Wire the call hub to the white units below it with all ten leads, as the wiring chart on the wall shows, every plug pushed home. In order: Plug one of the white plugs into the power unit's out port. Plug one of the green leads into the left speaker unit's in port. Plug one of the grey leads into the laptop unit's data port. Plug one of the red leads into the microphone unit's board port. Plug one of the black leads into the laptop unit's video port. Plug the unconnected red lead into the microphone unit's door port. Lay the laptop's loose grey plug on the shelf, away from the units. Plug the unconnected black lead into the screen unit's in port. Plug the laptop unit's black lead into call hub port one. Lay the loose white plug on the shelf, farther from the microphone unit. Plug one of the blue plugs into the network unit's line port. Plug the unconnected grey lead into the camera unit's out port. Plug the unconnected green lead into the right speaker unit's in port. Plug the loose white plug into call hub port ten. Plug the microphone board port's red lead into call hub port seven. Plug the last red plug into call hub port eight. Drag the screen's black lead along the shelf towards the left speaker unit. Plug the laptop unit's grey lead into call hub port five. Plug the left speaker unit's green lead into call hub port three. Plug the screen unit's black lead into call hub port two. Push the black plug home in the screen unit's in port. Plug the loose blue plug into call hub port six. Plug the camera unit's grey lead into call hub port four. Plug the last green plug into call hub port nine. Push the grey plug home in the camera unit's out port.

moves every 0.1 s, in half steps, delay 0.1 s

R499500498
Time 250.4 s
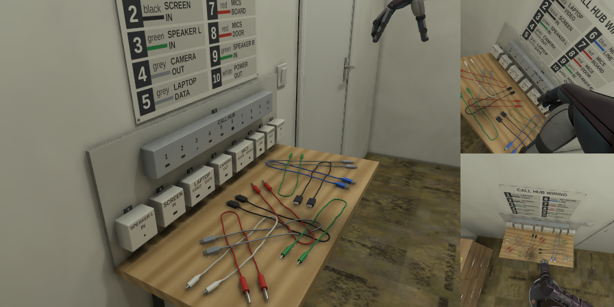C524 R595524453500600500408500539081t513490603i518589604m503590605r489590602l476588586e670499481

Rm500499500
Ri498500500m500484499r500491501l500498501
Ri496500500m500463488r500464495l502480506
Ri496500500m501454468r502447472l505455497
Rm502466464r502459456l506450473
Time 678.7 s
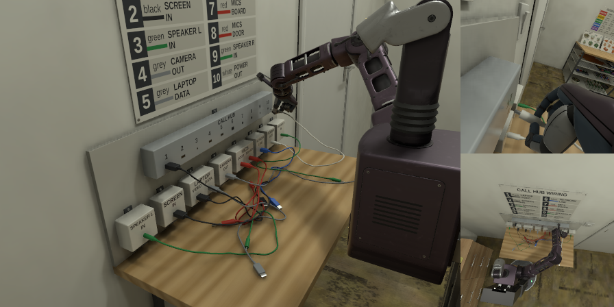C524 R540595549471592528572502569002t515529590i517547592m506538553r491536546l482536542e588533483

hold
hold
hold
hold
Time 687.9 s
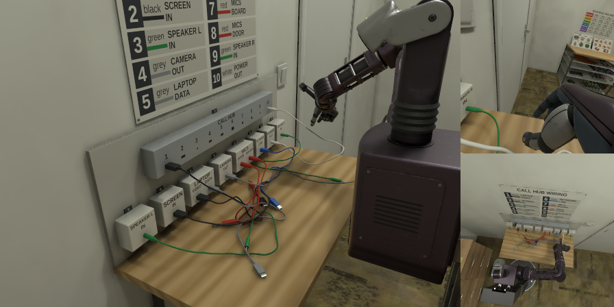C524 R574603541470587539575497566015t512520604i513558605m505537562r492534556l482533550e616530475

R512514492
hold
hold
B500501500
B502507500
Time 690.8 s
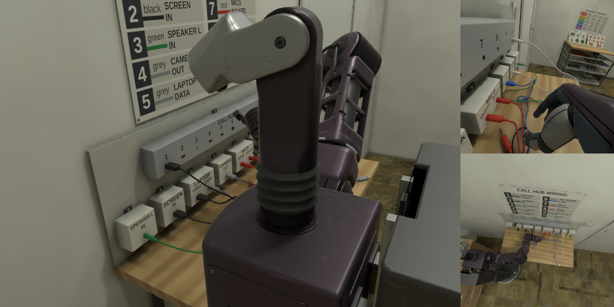C524 R519606489470587540577497564015t512520604i513558605m505537562r492534556l482533550e559531424

hold
hold
hold
R501500497
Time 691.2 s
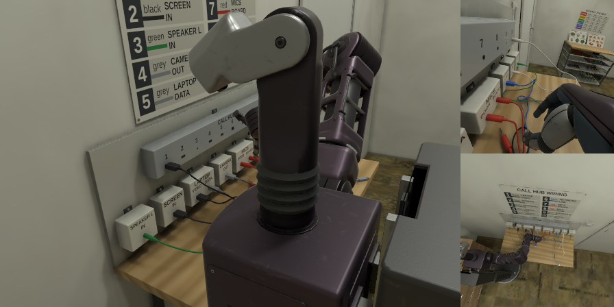C524 R519606489470587540577497564015t512520604i513558605m505537562r492534556l482533550e558531424

R508510494501502502500
R523530487500504504500e504504500
R533544482498504505500e504504500
R529536482e504502500
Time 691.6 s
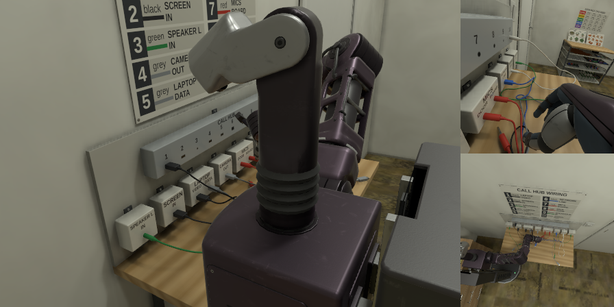C524 R520607488469586541577498564015t512520604i513558605m505537562r492534556l482533550e559531424

R515518489499502503500e504502500
hold
hold
R486510504499504498500
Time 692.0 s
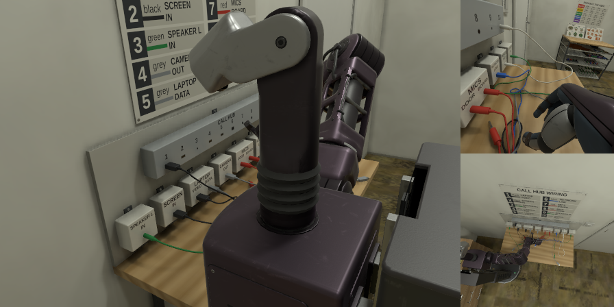C524 R525613486468586540578501562015t512520604i513558605m505537562r492534556l482533550e560532424

R473522513501508497500
R462532523502514499500
R458536524500516500500
R459534522500514500500
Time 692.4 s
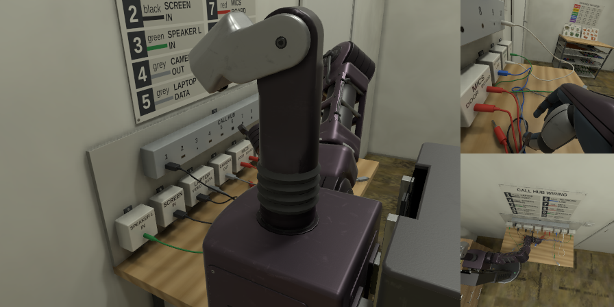C524 R520617489471586542581499558015t512520604i513558605m505537562r492534556l482533550e556537429

R467528518500512500500
R480516509
hold
hold
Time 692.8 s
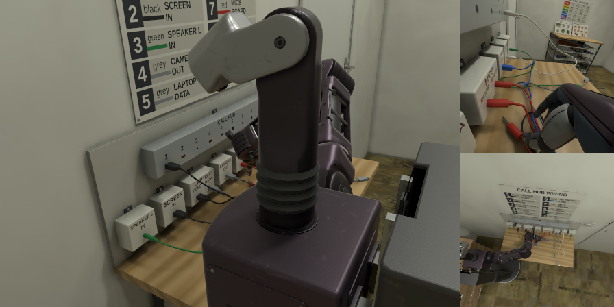C524 R514623493475586544586500551015t512520604i513558605m505537562r492534556l482533550e551545435

hold
hold
R494508507
R490516516502502499500
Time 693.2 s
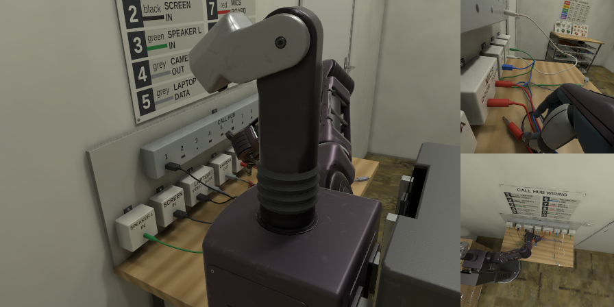C524 R514623493474586544586500551015t512520604i513558605m505537562r492534556l482533550e551545435

R488520521503504501500
R490520520501504502500
R494524516
R498528510
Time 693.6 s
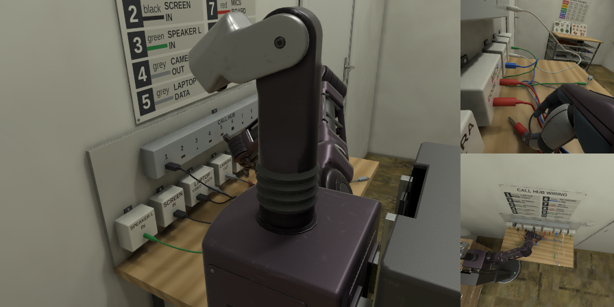C524 R512627497475586545587500549015t512520604i513558605m505537562r492534556l482533550e547549438

R500530504
R501528502
R502526499
R502520499
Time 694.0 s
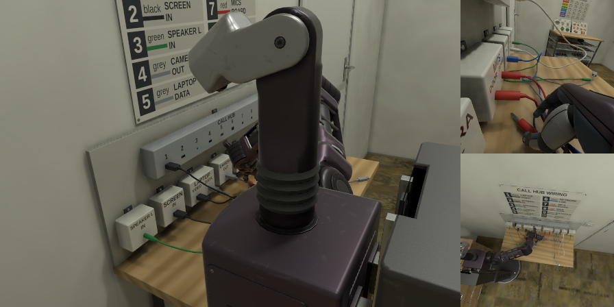C524 R512633499475586545587500549015t512520604i513558605m505537562r492534556l482533550e545552440

R504518498
R504518498i499502501
R504518498
R503518501
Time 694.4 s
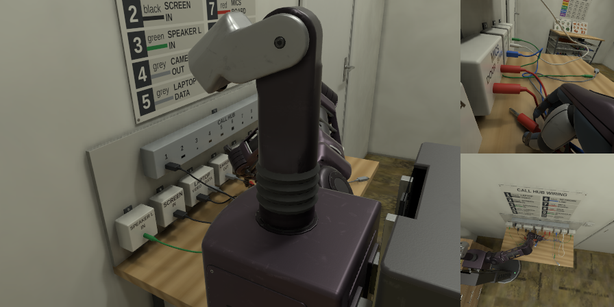C524 R512637499475585545587500549015t512520604i513558605m505537562r492534556l482533550e544555441

hold
R504508498i499502500
R503504496
hold
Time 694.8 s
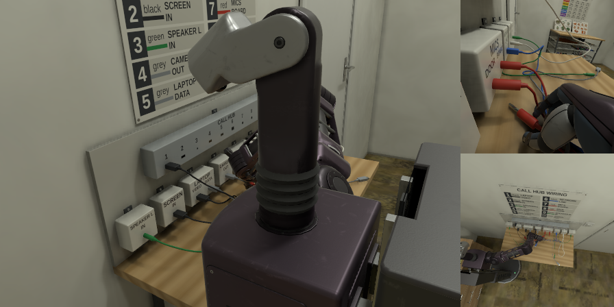C524 R512638499475585546587499549015t512520604i513558606m505537562r492534556l482533550e543556441

Ri498503500m500499500
R502504499497498499500
R504504503495492498500
R504504505492488497500
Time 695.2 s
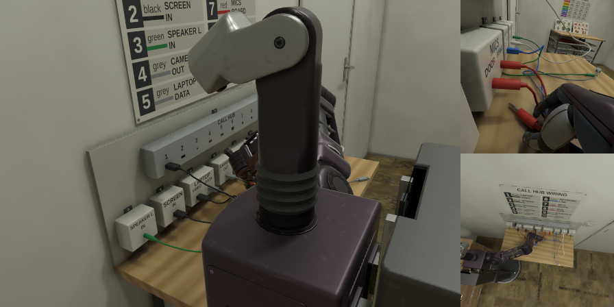C524 R513638499475586545586499550015t512520604i513558605m505536563r492534556l482533550e543556441

R503504507492486497500i498503500
R503504507492486497500
R503504507491486495500
R504502505492490497500
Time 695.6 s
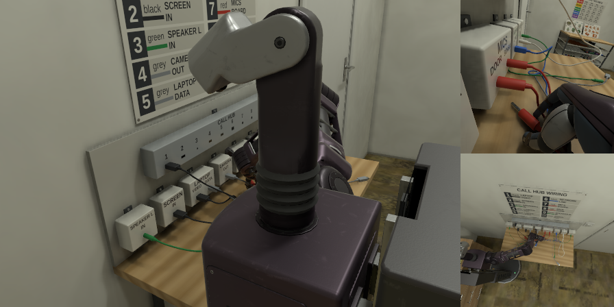C524 R513639500473588539582500558015t512520604i513558605m505536562r492534556l482533550e545555441

hold
R502504499498498501500
hold
hold
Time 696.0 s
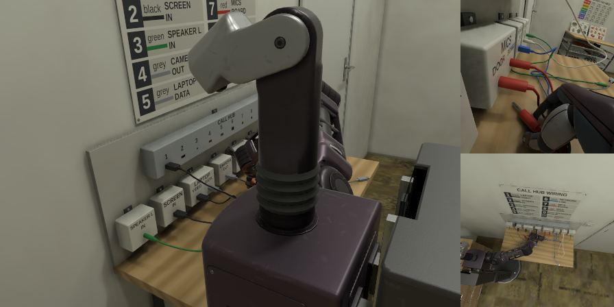C524 R513639501473590535579500562015t512520604i512558605m505536562r492534556l482533550e546555440

R502504499t500504500i499497500
R503504501i500495500
Rt500504500i500495500m500501500
Rt500503500i500496500
Rt500499500i500501500
